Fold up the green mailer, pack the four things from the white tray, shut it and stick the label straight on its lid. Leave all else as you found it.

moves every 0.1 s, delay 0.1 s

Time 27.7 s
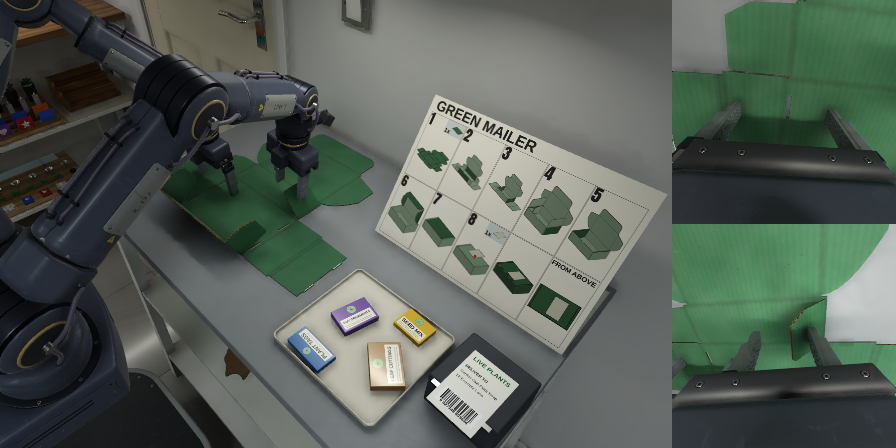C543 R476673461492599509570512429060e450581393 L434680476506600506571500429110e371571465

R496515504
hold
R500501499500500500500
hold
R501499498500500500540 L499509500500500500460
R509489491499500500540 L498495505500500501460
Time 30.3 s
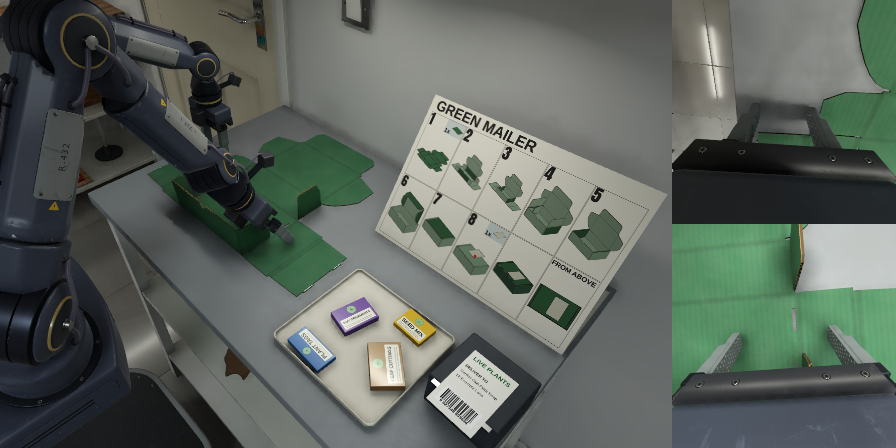C543 R468679437534588534570500429110e421559389 L427679510498600501570502429060e367583477

R500512500 L500500499
hold
hold
L501504499
L502507498
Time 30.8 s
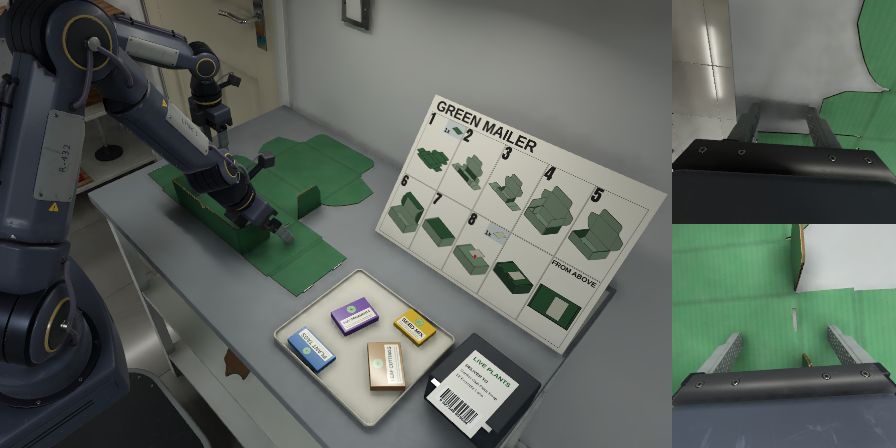C543 R468679437534588534570500429110e422559389 L427680510498600501570502429060e367584477

L505506495500500499500
L507501493
L507500493
R500511501 L505498495
L504492496
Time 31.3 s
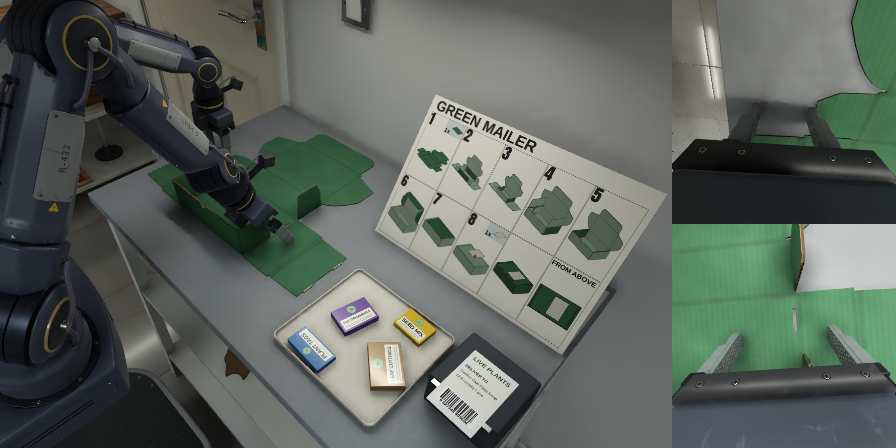C543 R468679437534588534570500429110e422559389 L429681509499600502571502429059e368584477

L505484494498500498500
L510475490496500495500
L513472486493501493500
L510477489490501490500
L506487493487500487500
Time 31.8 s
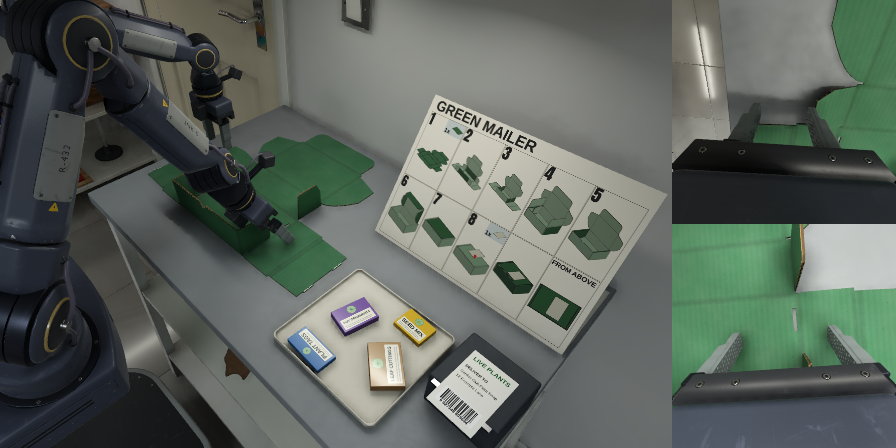C543 R468679437534588534570500429110e422559389 L432671506505600495570493429059e364581477

L511500488488500488500e484510514
L521509479490500489500e495515512
L521517479490500490500
L513519487490500490500
L510511491492500491500
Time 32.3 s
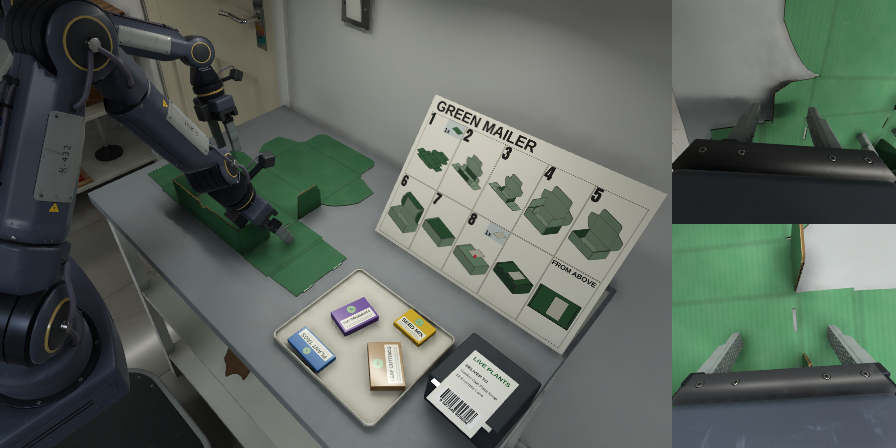C543 R468679437534588534570500429110e422559389 L439674498525594475566465433060e360589484

L510498490496500495500
L511485488
L513477487502500502500
L518479482506500506500
L523486477510500510500
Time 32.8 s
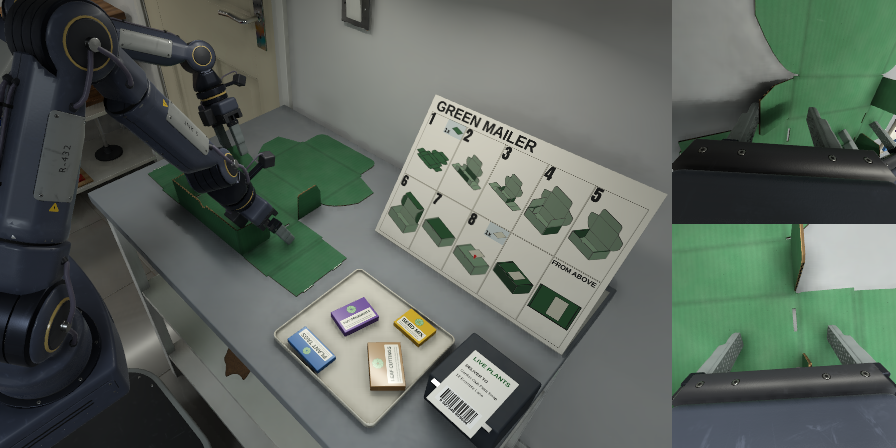C543 R468679437534588534570500429110e422559389 L445670492528592472564460435060e363585481

L525496474512500512500
L525504475512500512500
L524511476510500510500
L522516478507500507500
L517520484504500504500
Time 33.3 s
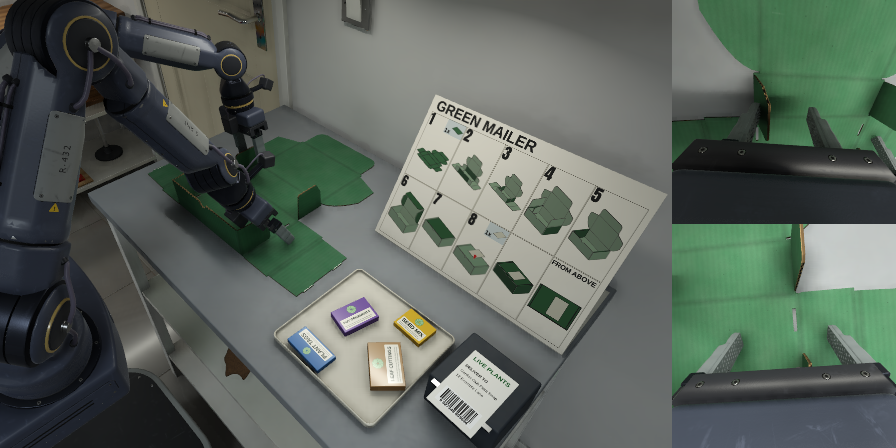C543 R468679437534588534570500429110e422559389 L457671480510599490569486429060e382585467

L510522490
L504514496501500500500
L499503500
L492488507501500500500
L485479515501500502500
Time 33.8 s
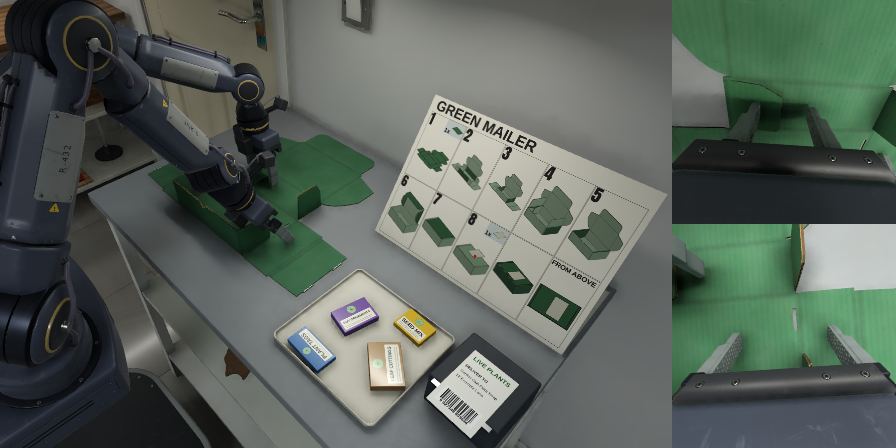C543 R468679437534588534570500429110e422559389 L461677476507599493570490429060e385587465

L479482523501500505500
L476491527499500508500
L480501527496500512500
L487506523494500514500
L494506512495500510500
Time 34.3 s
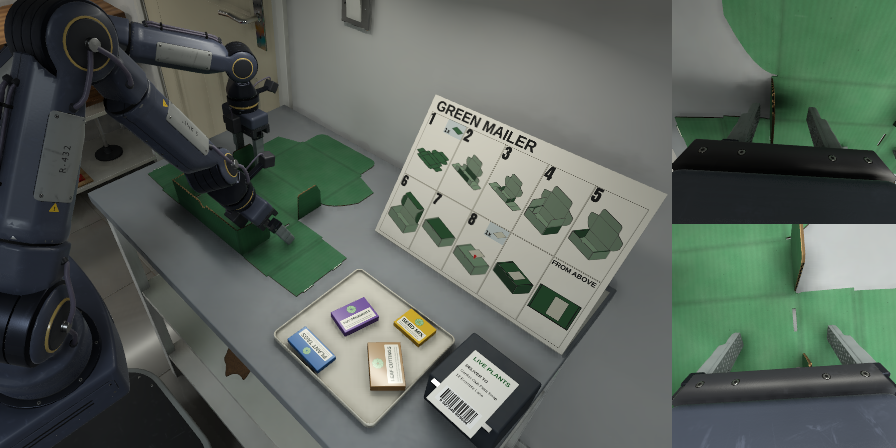C543 R468679437534588534570500429110e422559389 L450672490491599489571499429060e386593468

L498502503
L499500500
hold
L500500500500501500460
L500500499500501500460
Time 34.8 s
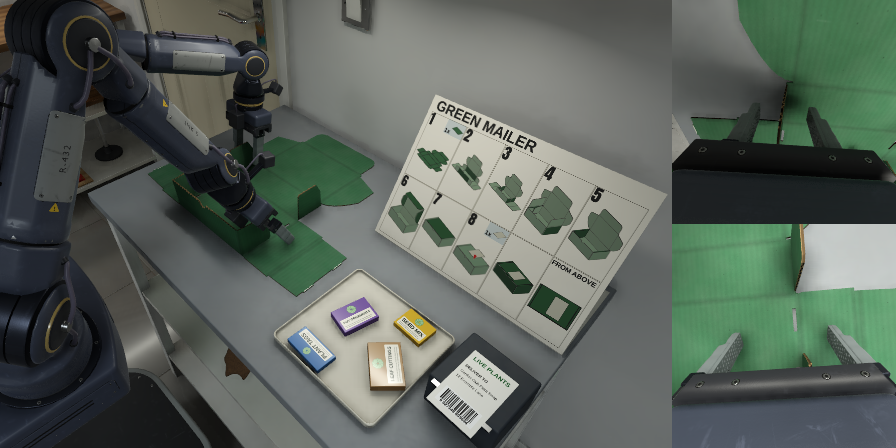C543 R468679437534588534570500429110e422559389 L450673491488598488571500429060e388596468

L500500499500500500460
hold
L500499500
L500499500500500500460
L500499500500500500467
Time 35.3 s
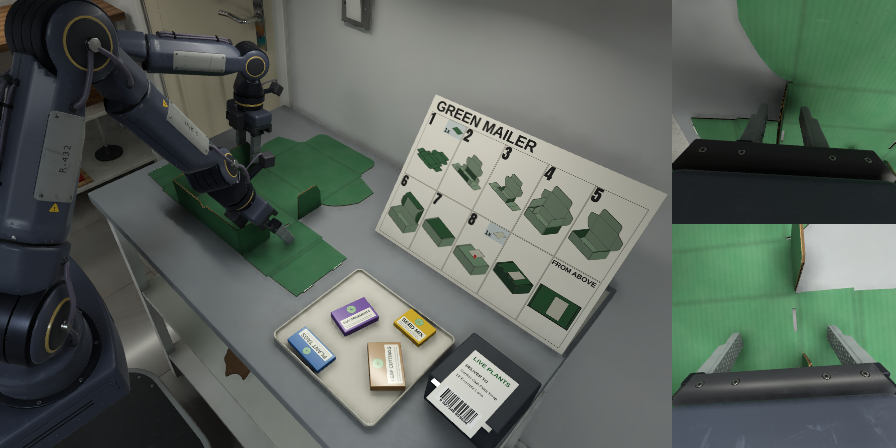C543 R468679437534588534570500429110e422559389 L450673491488598488570500429026e388596468

hold
hold
L499500499
hold
L499500500
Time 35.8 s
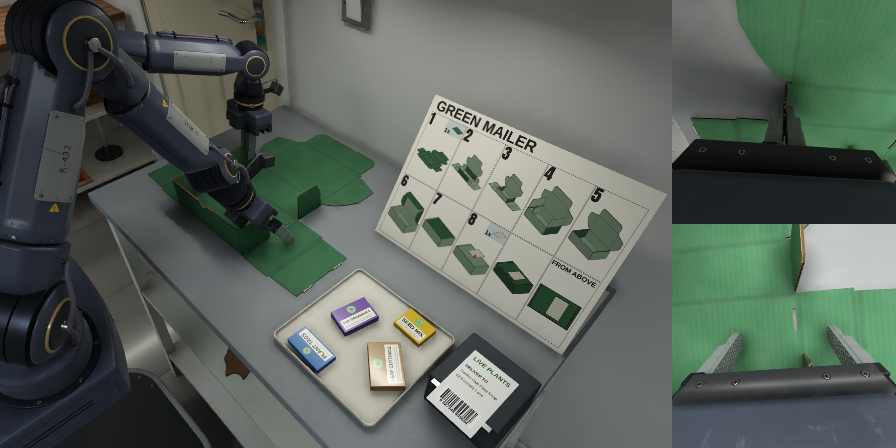C543 R468679437534588534570500429110e422559389 L450673491488598487570500429002e388596468

hold
hold
R500513500 L494495496506500495506
R500514500 L489490492512500490500e468452500
L484489487514500488500
R501515500 L483489484513501488500
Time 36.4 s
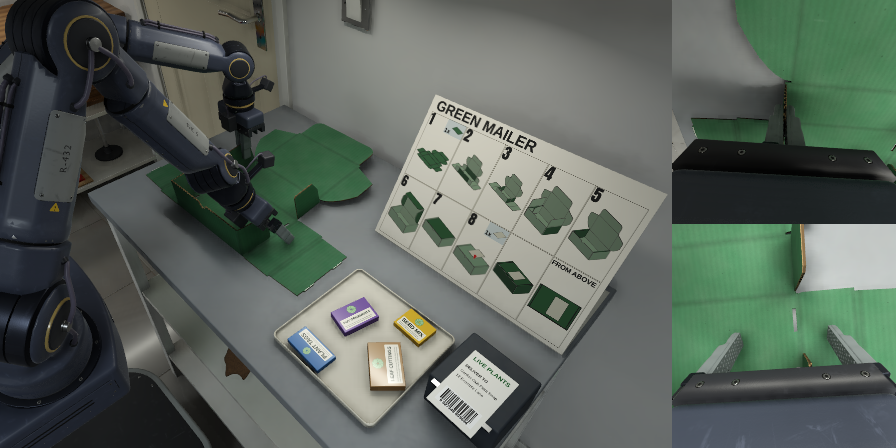C543 R468679437533588535572500430110e422559389 L446670489504600505571501429003e378580467

L482492481513501487500
L482496479513501487506
L482501478513501488500
L483506480513501489500
L484511482512501490500
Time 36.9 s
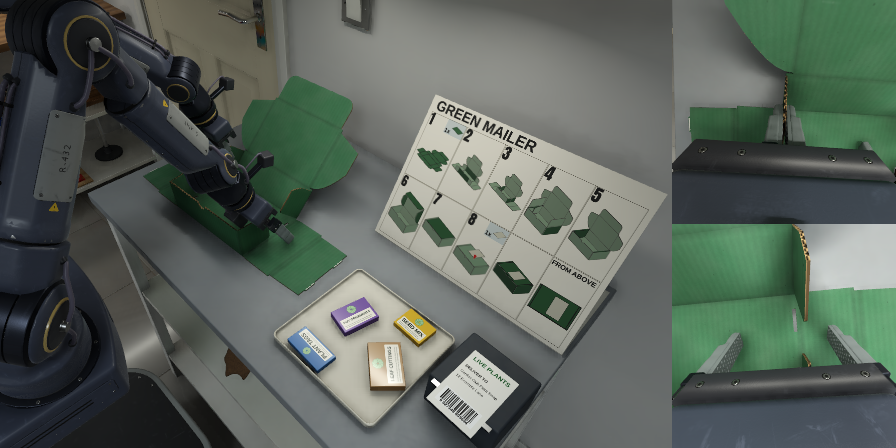C543 R468679437533588535572500430110e422559389 L438668481530591529571500430003e367561455

L486515484511501491500e521486451
L489514486507501494500e525493451
L493510491e516498471
L498506495500500501500e505501494
hold
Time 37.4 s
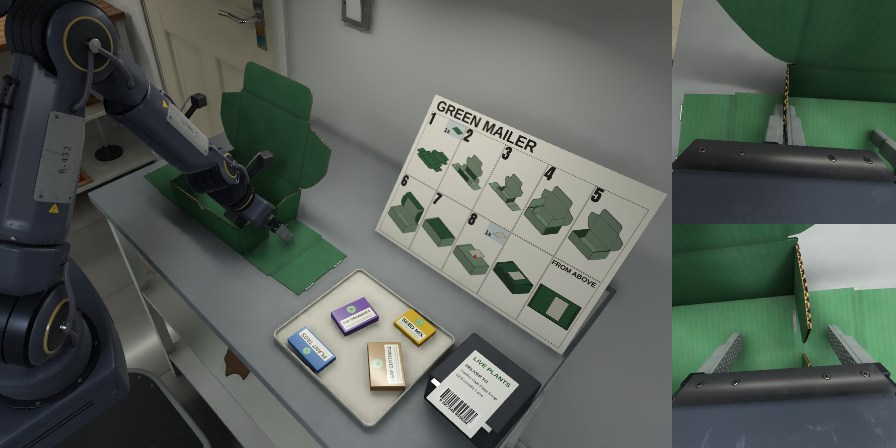C543 R468679437533588535572500430110e422559389 L435671477537585537571500429003e374556436

hold
hold
R502513499 L496514497499499501500
R502512499 L493523497499497501500
L495522498
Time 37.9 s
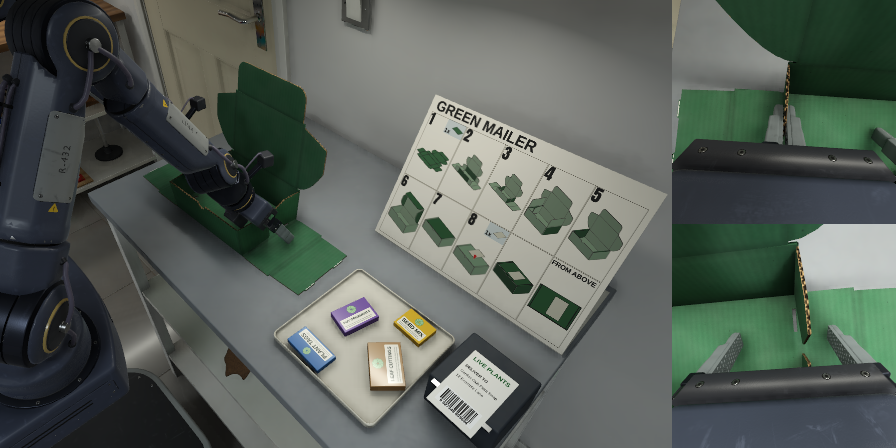C543 R468679437533588535572500430110e422560389 L433676476537585537572499431003e379558430

L498515501
L499513502
L500512502
L500512502e514511491
L500511502e512511492
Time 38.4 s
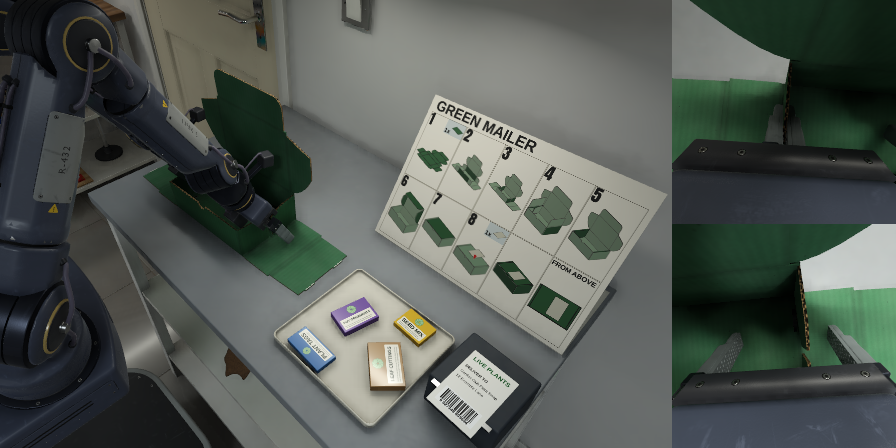C543 R468679437533588535572500430110e422560389 L433678475536585538572500431003e387562420

L500512501e514512490
L501512501e516514485
L501512501e518516480
Le517515482
hold
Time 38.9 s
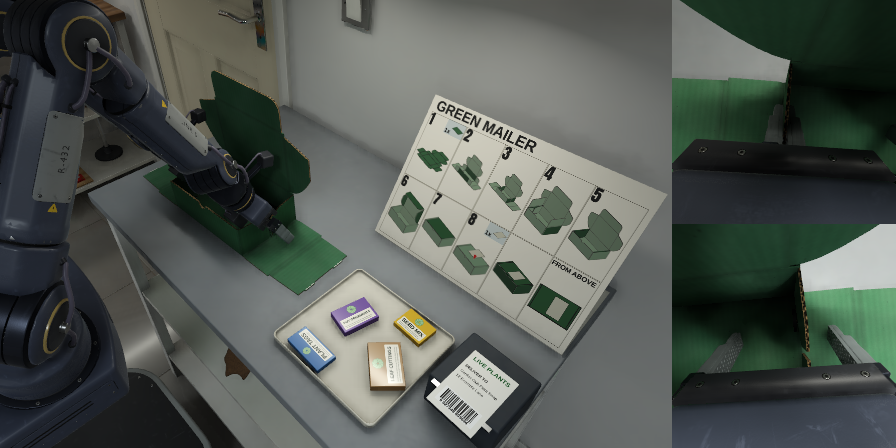C543 R468679437534587535572500430110e422560389 L433679475536586537572500431003e387562421

hold
R503492496494502506460 L501511501500499500490
R505469493488501511460
R508448492487500512460
R506446490486499512460
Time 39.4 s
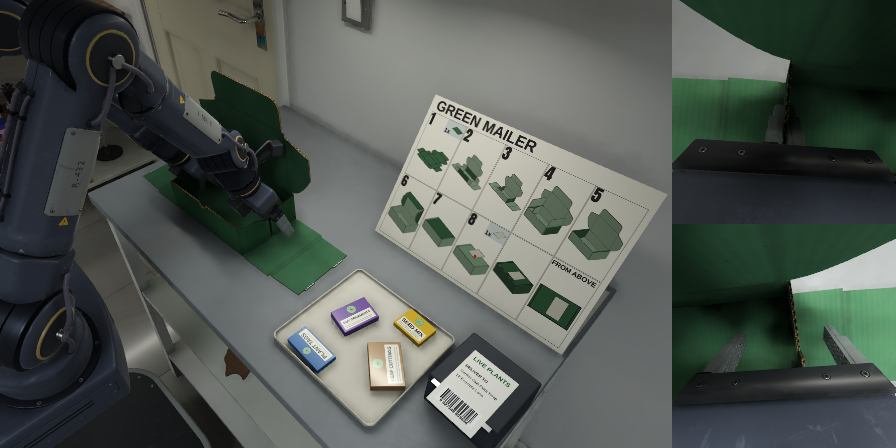C543 R469668434523595523571500430086e435555373 L433679475536586537572500431003e387562421

R515457481488498512460
R526473471490498510460
R535488463493499508460
R537498461494500506460
R539505460495501504460
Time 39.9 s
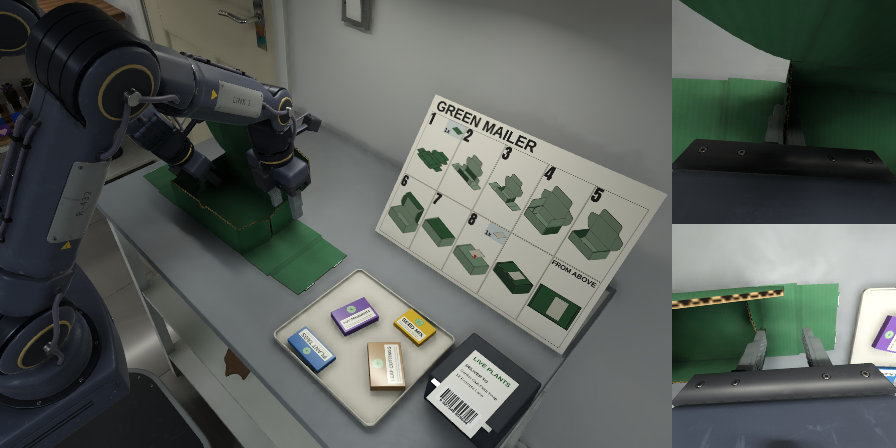C543 R483656419506600507573500431031e444555359 L433679475536586537572500430003e387562421

R537511462495500503469
R533523466495500503500
R526535474496500503500
R517545484497500501500
R508548491497500500500
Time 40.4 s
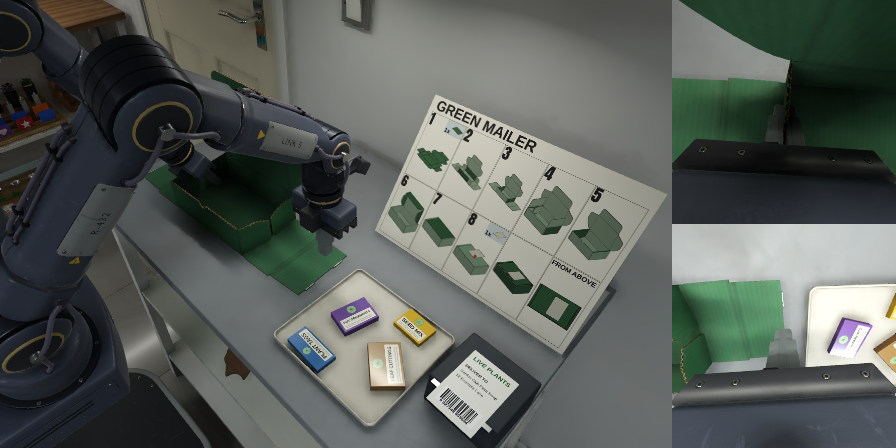C543 R499673402501600500573499431000e455563359 L433679475536586537572500430002e387562421

R502536497
R500516500
R499507500
R499506501
R496504504
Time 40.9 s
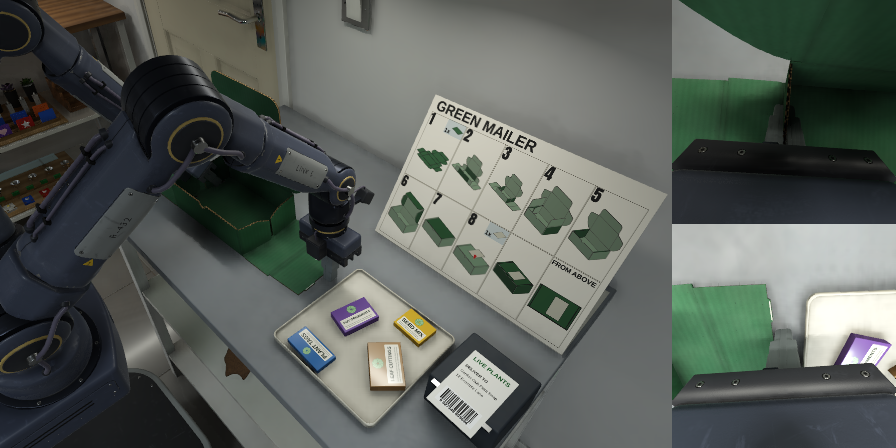C543 R499681402501600498572498431000e459568363 L433679475536586537572500430002e387562421

R492503507
R491502509
R491500508
R493494507501500501500
R491485508502500503500
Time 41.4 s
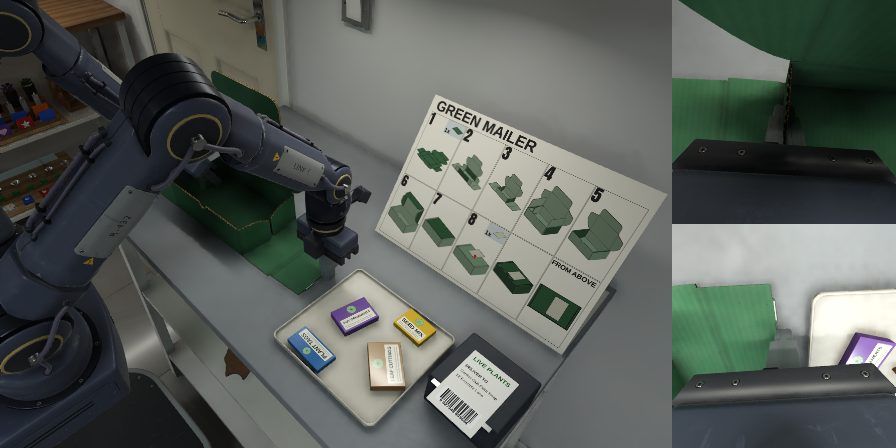C543 R498680403502600498572497431000e457568363 L433679475536586537572500430002e387562421

R487478512503499504500
R483476515504499504500
R481477517505500505500
R482479517505500506500
R492485507509500510500
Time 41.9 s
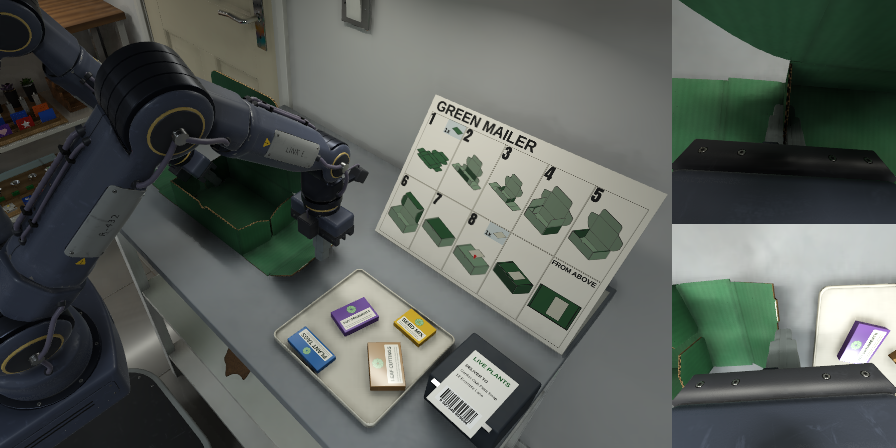C543 R493668407496600503572505431000e454563359 L433679475536586537572500431002e387562421

R505491496511500512500
R509495492509500509500
R503496498
hold
hold
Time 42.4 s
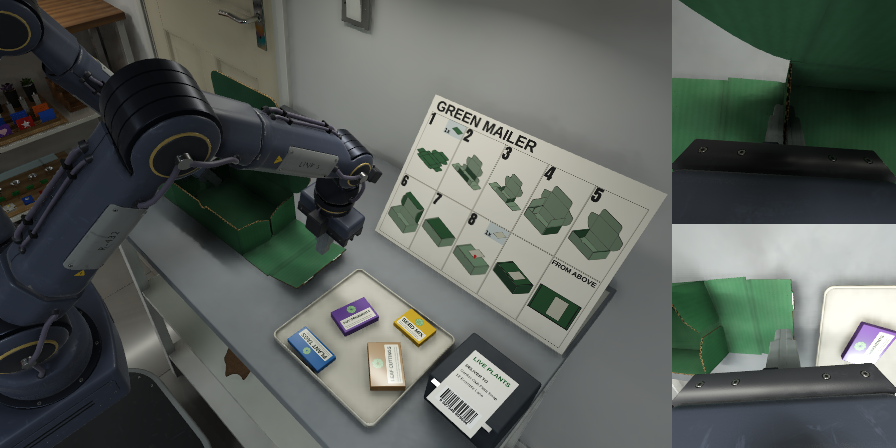C543 R495665406485598514571521433000e458564352 L433679475536586537572500431002e387562421

R500500500500500500540
R500500500500500500540
R499500500500500500540
R499500500500500500540
R499500501500500500540
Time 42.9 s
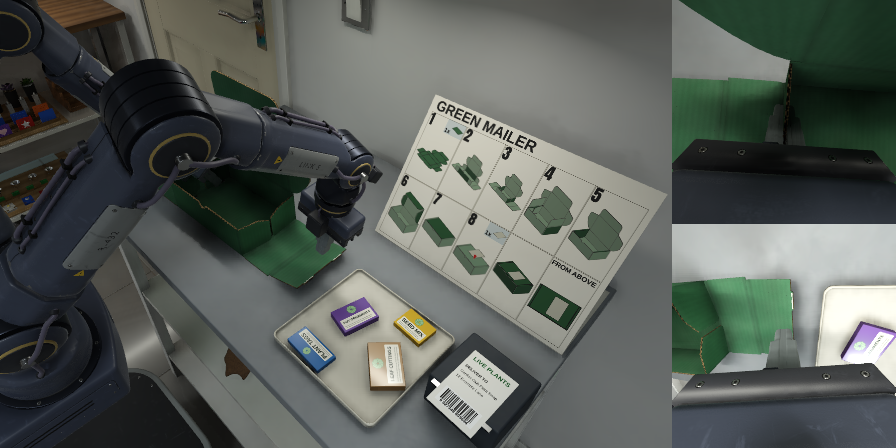C543 R495665406485598515571521433015e458564352 L433679475536586537572500431002e387562421

R499500501500500500540
R499499501500500500538
hold
hold
R499500500
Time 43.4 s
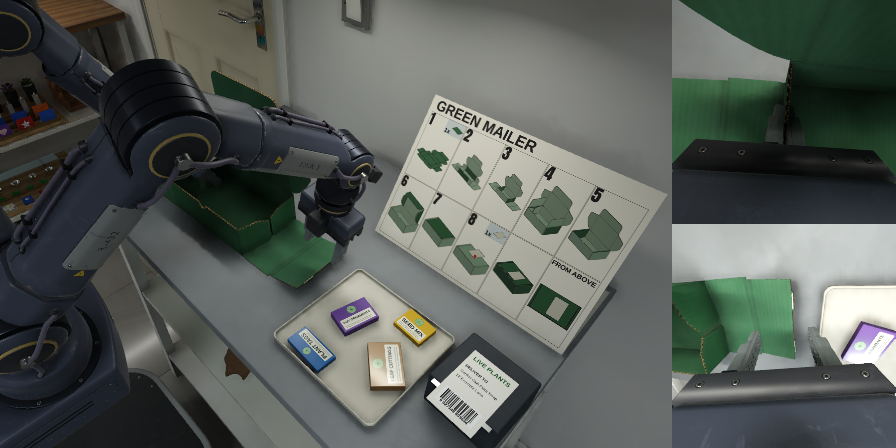C543 R495665406485598515571521433060e458564352 L433679475536586537572500431002e387562421

R499502501
R496514507503500504500
R493525513507501508500 L501510501
R493527511509501510500
R494521508510501509500
R492508507512502505500
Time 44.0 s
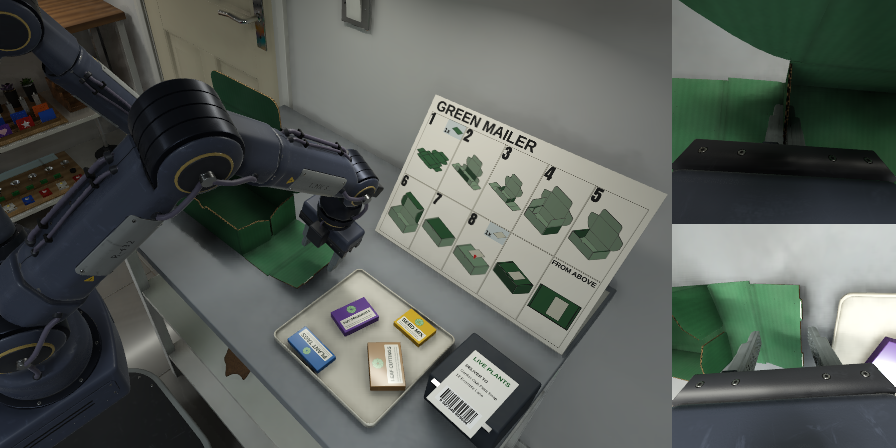C543 R493675410474593524567536435060e465573351 L433679475536586537572500431002e387562421

R490497509513504499500
R490488509514507495500
R489484510514508493500
R485486513513507491500
R481490517510507491500
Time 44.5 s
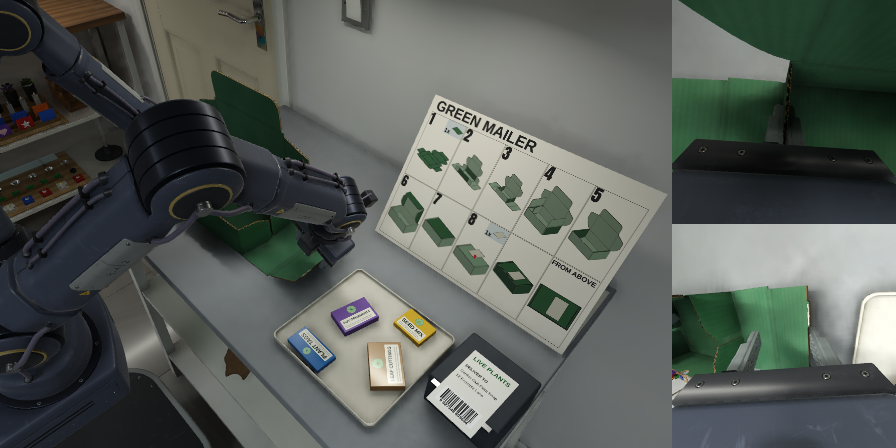C543 R489671414483586548564547439060e462567340 L433679475536586537572500431002e387562421

R479488519506505495500
R478482520
R479476519
R479472519
R476474521500499500500
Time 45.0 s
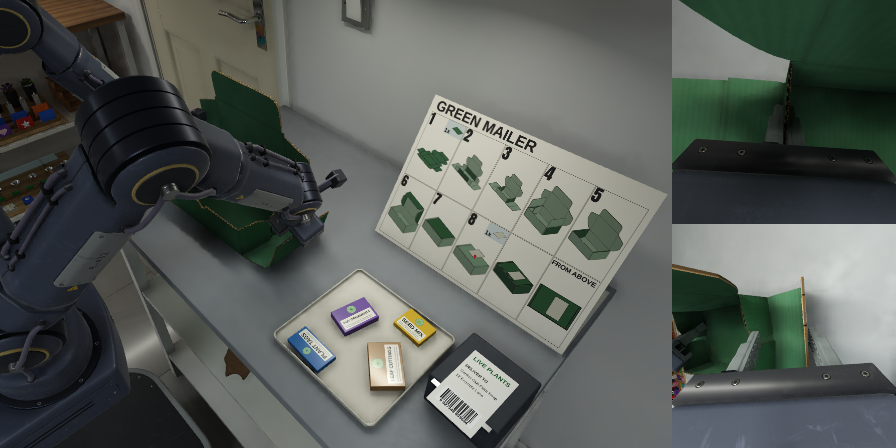C543 R478661424492583555563547438061e454560341 L433679475535586537572500431002e386562423

R473479524499499499500
R472486524498500499500
R472492525498500498500
R475498524497500496500
R476503522495500495500
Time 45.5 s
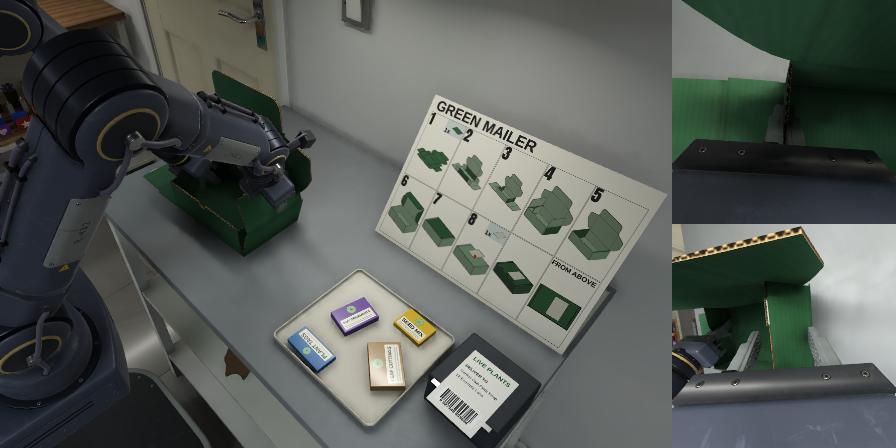C543 R465654436496586552566541437060e445554350 L433679475536586537572500431002e386562421

R479507520494500493500
R480509519493500491500
R481510517494501490500
R483510515496501489500
R489512509498501489500
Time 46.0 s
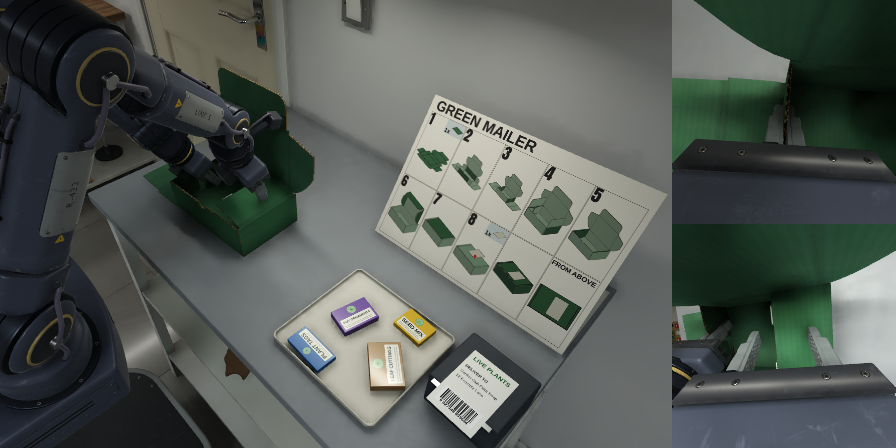C543 R457657444511590541570522432061e431551367 L433679475536586537572500431002e386562422

R496514503500501490500
R501515499501501492500
R502515498501501493500
R503514497501501492500
R503514497500501491500
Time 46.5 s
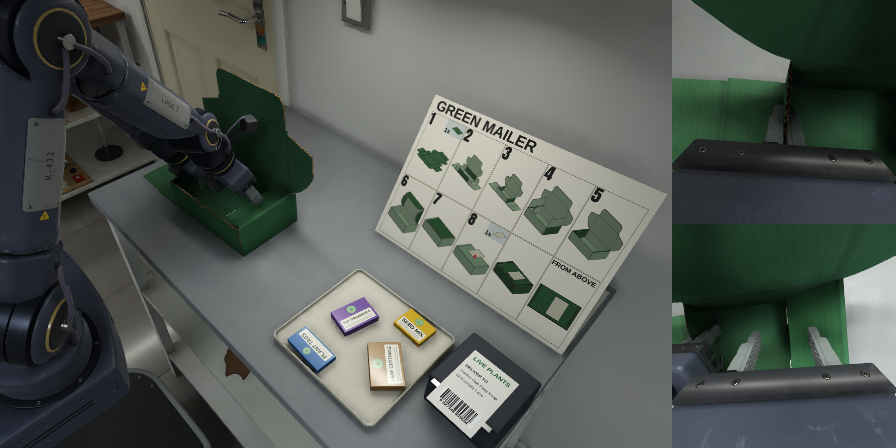C543 R457663445526587542572511431060e418551378 L433679476536586537572500431002e386562422

R503516497498501491500
R503515497497501492500
R503509498498501495500
R502504498
hold
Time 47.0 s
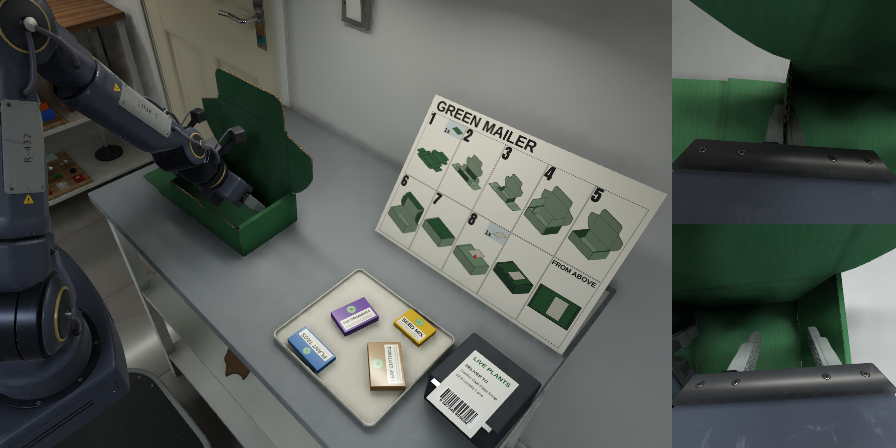C543 R458668444538584539572500431060e405555388 L433679476536586537572500431002e387562421

hold
Le515513486
Le513511491
Le511510494
Le511510494
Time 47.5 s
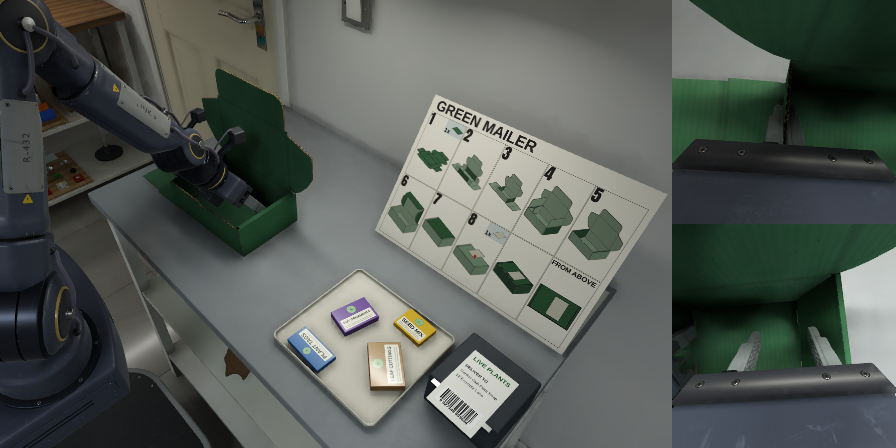C543 R458668444538584539572500431060e405555387 L433679476536586537572500431002e386562423

Le512510494
Le512509494
hold
hold
hold
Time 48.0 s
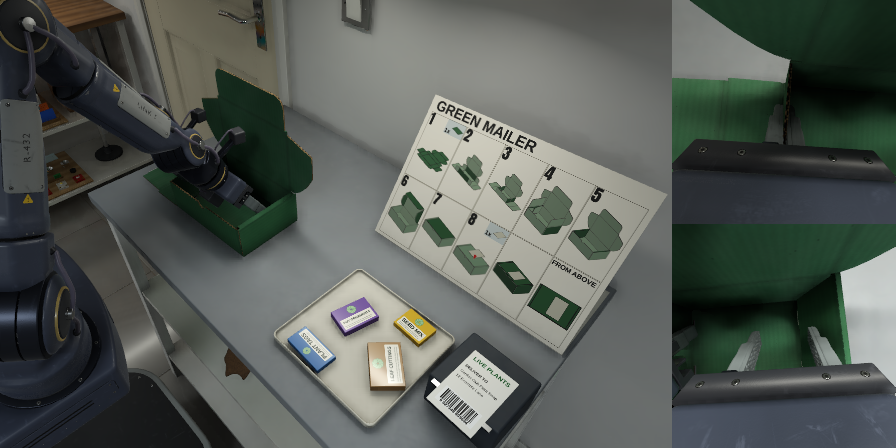C543 R458669443538584539572500431060e406555387 L433679475536586537572500431002e385562424

hold
Re498501502
hold
hold
Re498501501
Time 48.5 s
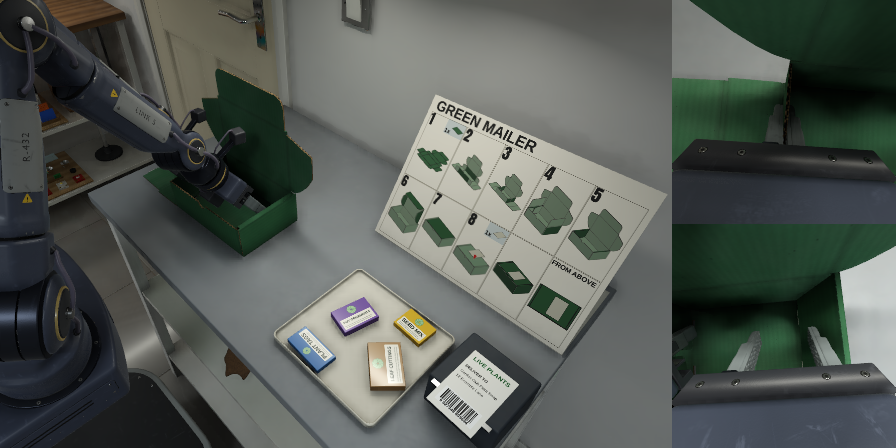C543 R458669443538584539572500431060e405555388 L433679475536586537572500431002e385562424

hold
Re496501502
hold
Re495502502
Re495502503
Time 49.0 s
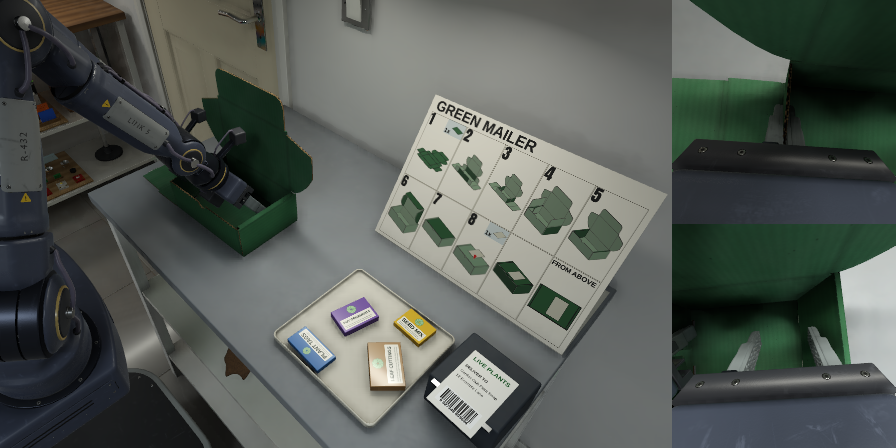C543 R458669443538584539572500430060e403556389 L433679475536586537572500431002e385562424

Re494502503
R501501500500500500460e496502503
R503505497500500497460e511500499 L499511502
R505508494501500494460e528498495 L498512503e514511493
R507509492500500493500e529500496 Le513511493
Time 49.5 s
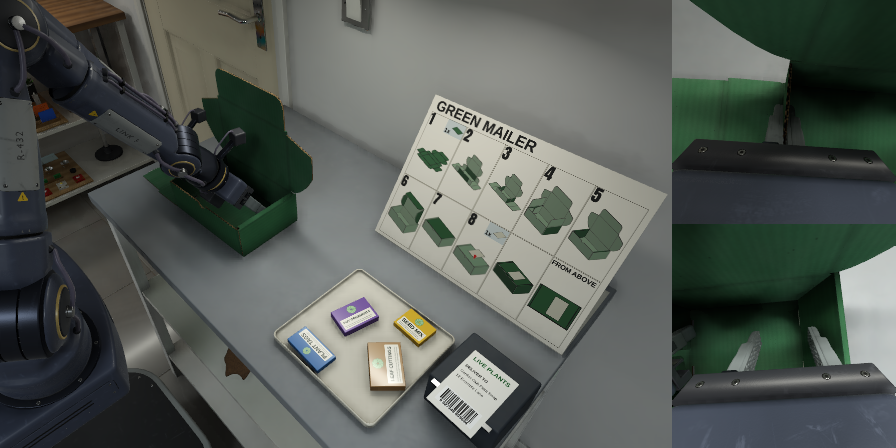C543 R458670443540583539572498431060e407556388 L433679476536586537572500431002e385562424

R507509493499500493460e518504501 L498512503
R507510494497500494460e505507508
R507510494495500494500e495508512
R509506492494500494500e486508513
R510502491494500494500
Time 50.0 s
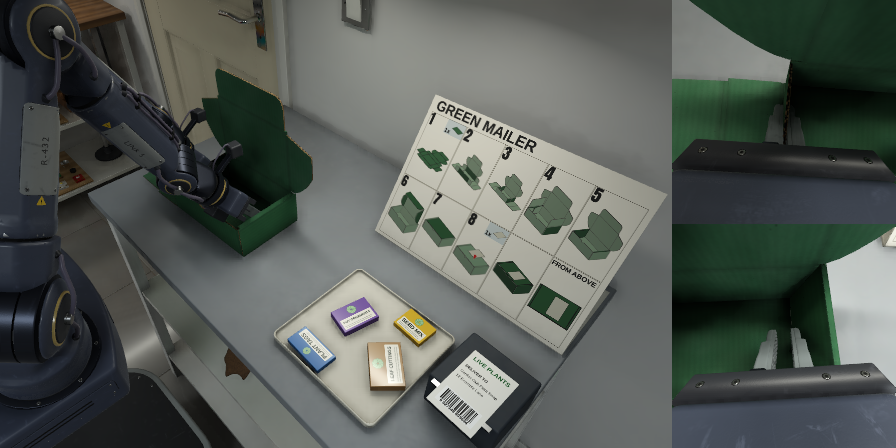C543 R463675438551579534571484431000e409559392 L433679476536586537572500430002e385561424

R509499492
R508499494
R507499494
R506499495500500499500
R506499495
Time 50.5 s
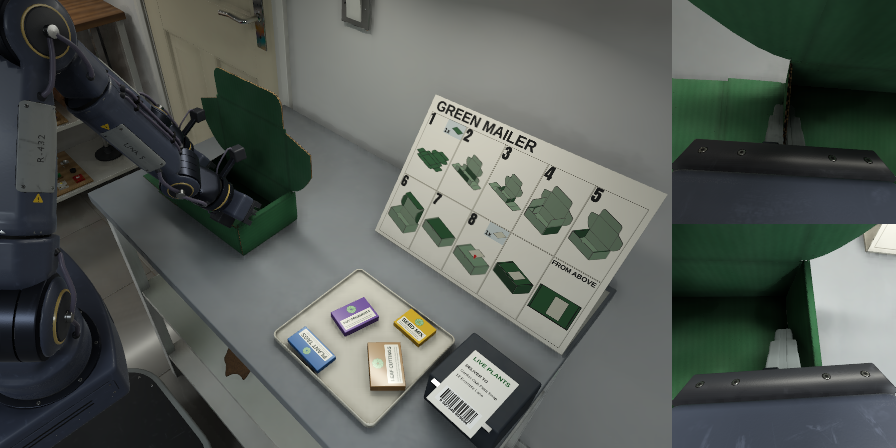C543 R466675435553578532571480432000e410559392 L433679476537586536572499430002e385561424

R506499494
R508499493
R509499492
R509499492
R507499492
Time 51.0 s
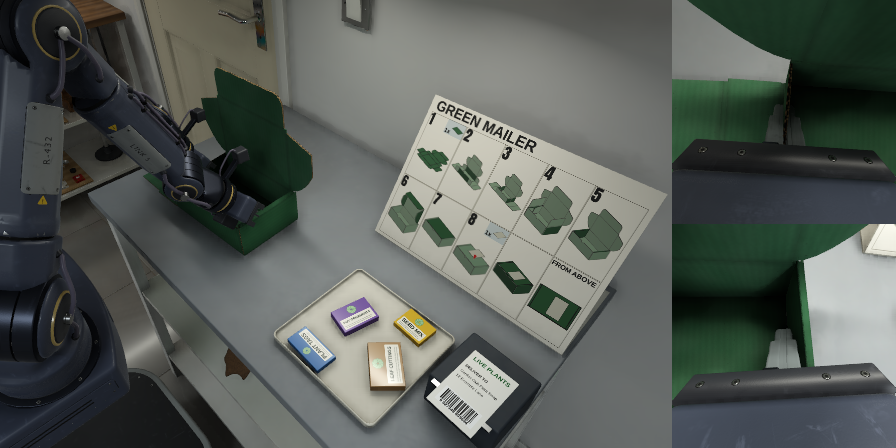C543 R468674434553578533571480433000e413558390 L433679475537586536571499430002e385561424

hold
hold
R505499498499500499500
R505499503499499499500
R504503503
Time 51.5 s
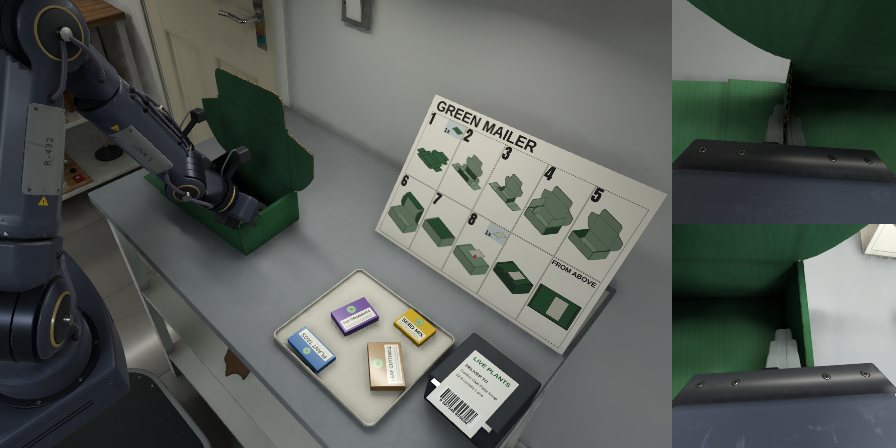C543 R468674435552579533572480434000e413558391 L434679475537585536572499430002e385561424

R503507502
R502509500
R502511500
R501514500
R500516501500500500500
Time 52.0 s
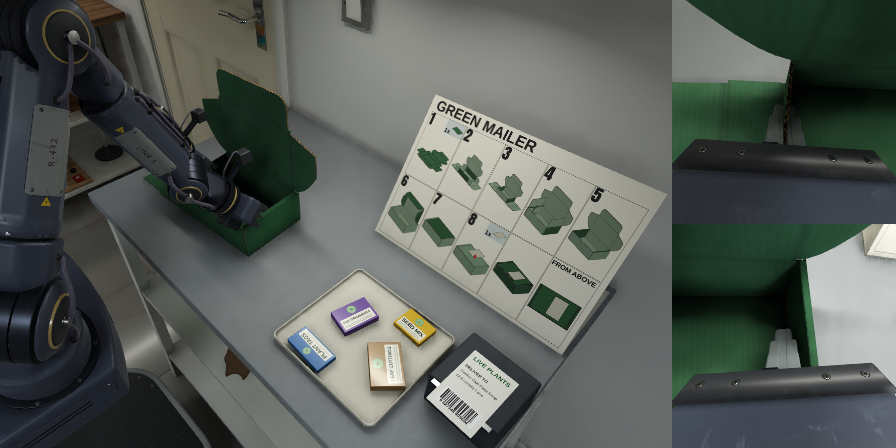C543 R469676435553578533572479434000e414560392 L433679475537585537571500430002e386562424

R500517501
R499517502
R499518503
R499518504
hold
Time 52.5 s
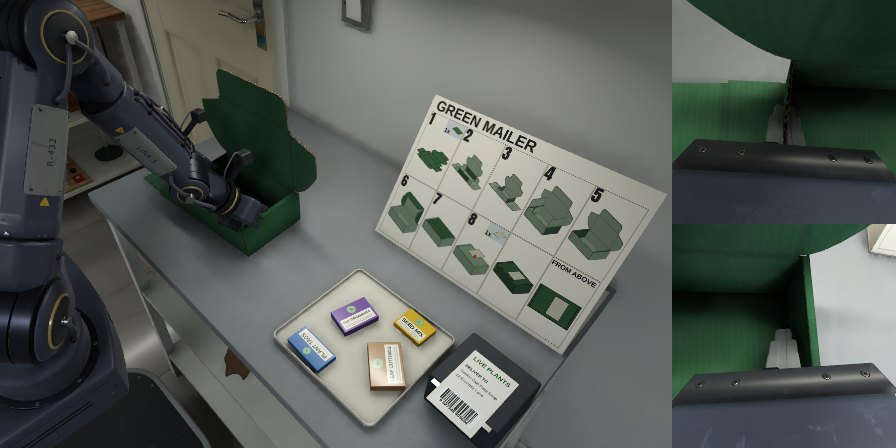C543 R468677435551580532573479435000e413560393 L433679475537585537571500430002e386562424

R499517504
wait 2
R500516504
R501516504
R502516503
R503516503
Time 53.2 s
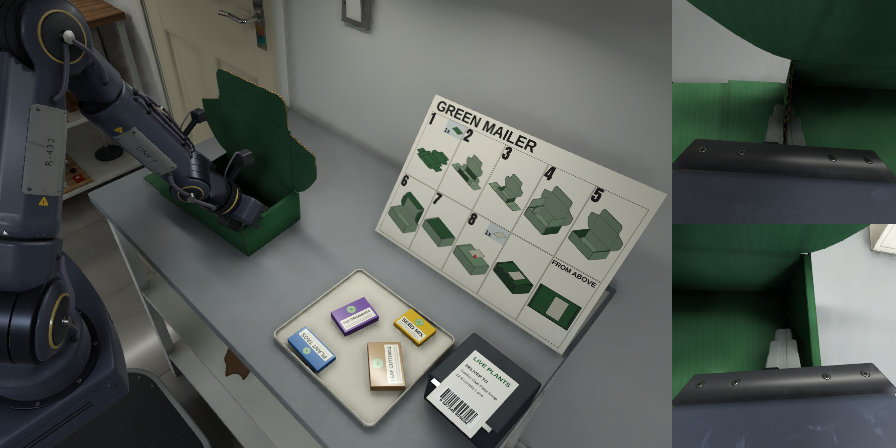C543 R468677435551580531573479435000e413561394 L433679475537585537571500430002e386562424

R503516503503500498500
R504516503
R505515502
hold
R505515503
R504515503504500498500
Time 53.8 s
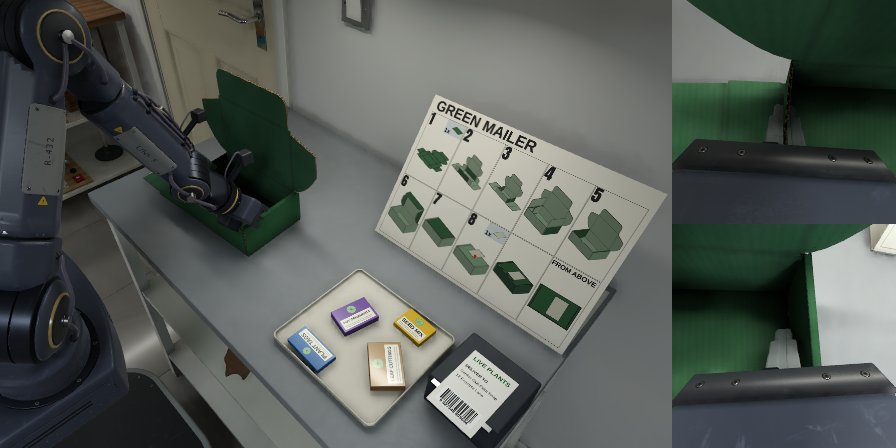C543 R468677435551580531573478436000e412561394 L433679475537585537571500430003e386562424

R503515504
hold
R502516505
R502515505
R502514505
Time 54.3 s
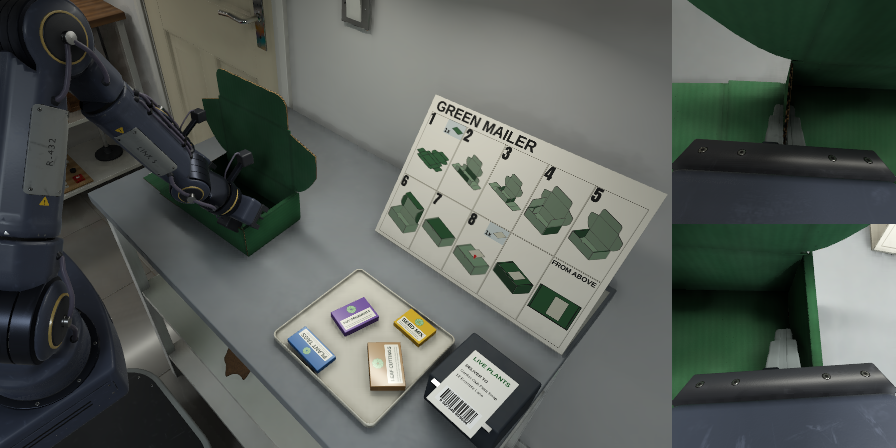C543 R468678435551580531573479435000e413561394 L433679475537585537571500430003e386562424

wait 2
L497509503500498501540
L497505502500499500540
L498502501500499500540
L499498500500499501540
L500488500497499504537e473486531
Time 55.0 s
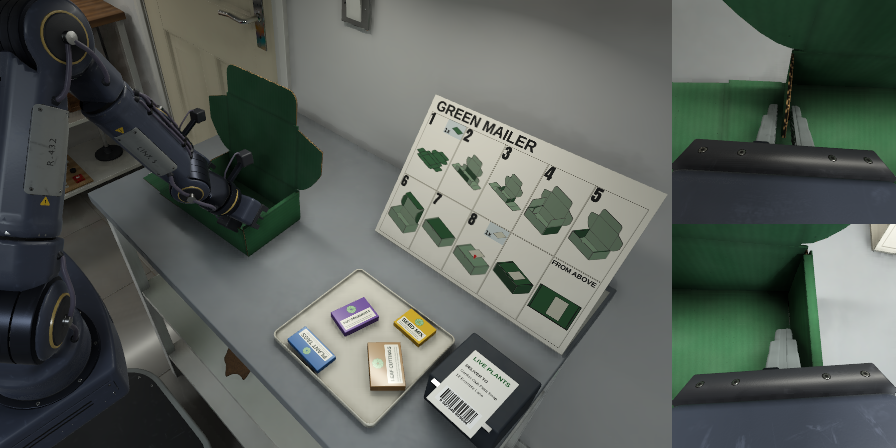C543 R468678435551580531573479436000e413561394 L433679475536586537572500430038e384561425

L501476500493498506500e453482554
R502513505503500499500 L500469502490498508500e450486554
R499507507502501505500 L499463501488498511500e457493543
R495499510501502511500 L497459500486498513500
R493495514500502516500 L485464506486498512500
